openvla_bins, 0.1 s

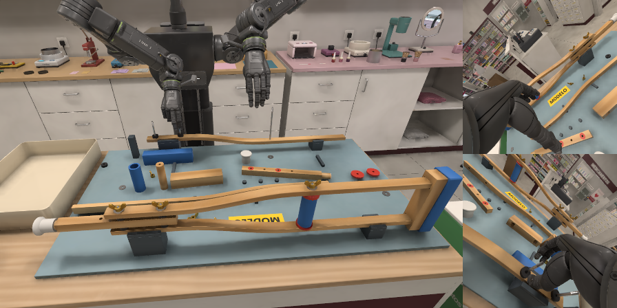R -186 -105 903, 3 84 54, 7 54 -84, 29, tips 13 18 104, 20 60 105, 5 60 105, -9 34 55, -18 32 49. L 53 -159 707, 1 83 56, -7 -55 83, 81, tips 13 10 103, 18 -89 104, 3 -90 105, -11 -90 102, -24 -88 86. Base. Camera 551, -1 -83 -55

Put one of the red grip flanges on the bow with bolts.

129 122 124 128 128 128 94 128 128 128 128 128 128 128 128 128 128 128 128 128 128 128 128 128 128 128 128 128 255 128 128 128 128 128 128 128 128 128 128 128 128 128 128 128 128 128 128
